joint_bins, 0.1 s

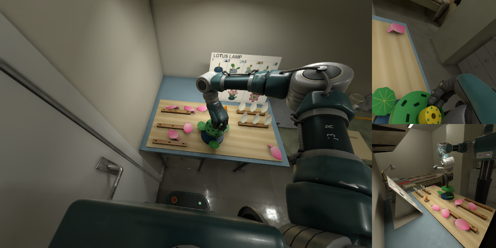R joints 91 22 -115 83 106 -101 -164, 480 -112 146, -1 1 -100, -73 -68 0, 38, tips 15 20 125, 24 73 125, 7 73 125, -10 41 66, -21 40 59. Torso joints 796. Base. Head 7 58. Camera 123 6 683, 53 6 -85, 11 -99 0

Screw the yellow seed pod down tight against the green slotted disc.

128 128 128 128 128 128 128 102 128 128 128 128 128 128 128 128 128 128 128 128 128 128 128 128 128 128 128 128 128
